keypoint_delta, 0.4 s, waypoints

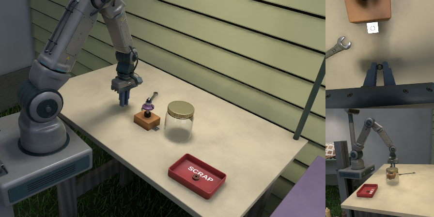R -93 721 1203, 0 100 0, -67 0 -74, 13. Base. Camera 763, 6 52 85, 99 -11 0

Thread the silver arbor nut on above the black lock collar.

R502449499486499494513499505 B500500500
